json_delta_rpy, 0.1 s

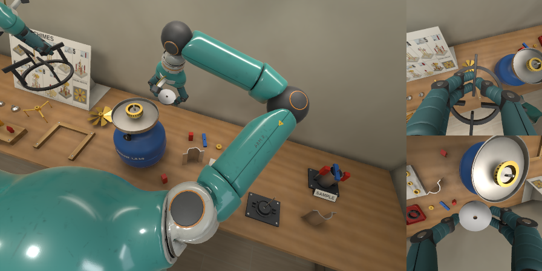R 464 -109 1042, 23 16 -96, 31 92 23, 50, tips 0 -33 145, 12 34 147, -12 33 146. L 493 257 1129, 41 -22 -89, -49 -87 -1, 0, tips 0 8 145, 12 -7 146, -12 -7 146. Camera -40 -218 1502, 62 -4 -79, 9 -99 11

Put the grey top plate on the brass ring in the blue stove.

{"right": {"position": {"x": -3.6, "y": 16.0, "z": -0.4}, "rotation": {"roll": -2.0, "pitch": 1.3, "yaw": 3.3}, "grip": 0.28}}
